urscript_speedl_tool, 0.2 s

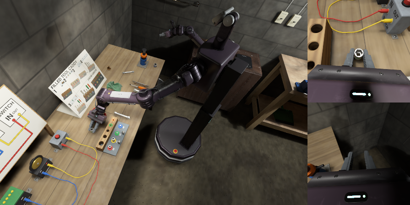R 190 879 1478, -65 56 51, 62 1 78, 30. L -280 1059 534, -32 67 -67, -91 0 42, 23. Base. Camera 1100, 10 79 60, 99 -13 0

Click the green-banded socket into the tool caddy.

speedl(in_tool([0.000, 0.000, -0.002, 0.00, 0.00, 0.00]), a=5) # right
rq_move(185) # right
speedl(in_tool([0.067, -0.003, -0.058, 0.00, 0.00, 0.00]), a=5) # left
rq_move(255) # left
set_base([0.000, 0.000, 0.00])
